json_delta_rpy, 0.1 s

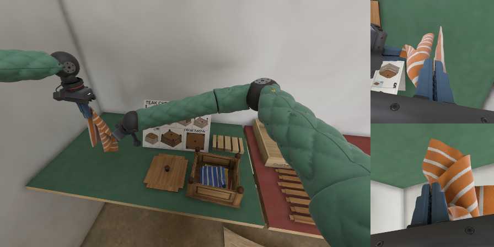R 781 250 205, 45 54 -71, -81 58 -7, 2. L 752 337 356, 0 -1 -100, 38 93 -1, 2. Camera 152 -6 728, 79 -10 -60, -13 -99 0

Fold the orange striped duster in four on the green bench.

{"right": {"position": {"x": 1.5, "y": -0.6, "z": 4.1}, "rotation": {"roll": -1.2, "pitch": 1.1, "yaw": 3.4}}, "left": {"position": {"x": -3.5, "y": 3.3, "z": -0.9}}}
